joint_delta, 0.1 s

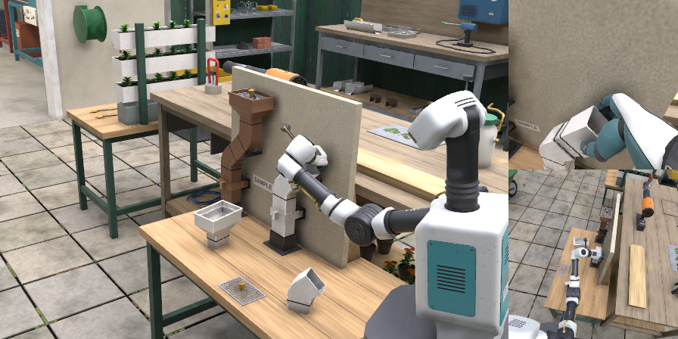R joints 65 14 59 -46 -88 101, 660 -511 358, 49 -37 -79, -37 -91 20, 47, tips 15 15 124, 21 78 125, 4 77 125, -12 76 121, -28 76 109. Torso joints 226. Base. Camera -163 1123 1059, 50 -79 -37, -84 -54 2

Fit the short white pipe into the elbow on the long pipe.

R509499462496522521485t500531492i500486497m501491498r501496500l501497500 B500500500
